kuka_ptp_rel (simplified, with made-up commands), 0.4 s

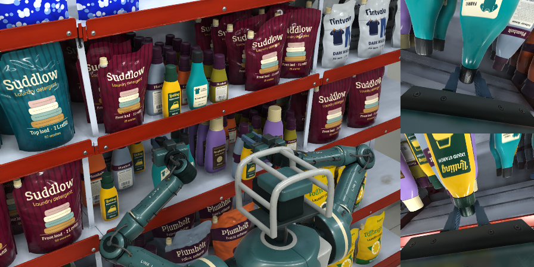R joints 134 60 -83 141 51 -87 81, 408 -196 1248, 100 0 0, 0 100 0, 31. L joints 91 27 -52 113 22 -85 55, 548 77 1251, 99 -16 0, 16 99 0, 33. Torso joints 285. Base. Camera -830 854 2121, 73 -50 -47, -56 -83 0

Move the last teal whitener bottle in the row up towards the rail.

R: PTP_REL {A1 0.08, A2 -0.07, A3 0.06, A4 -0.15, A5 0.13, A6 0.00, A7 -0.10}
R: GRIP(0.0)
L: PTP_REL {A1 2.37, A2 -3.89, A3 -1.93, A4 1.45, A5 -2.85, A6 -8.25, A7 2.26}
L: GRIP(0.0)
SET_torso({t1 -0.9})
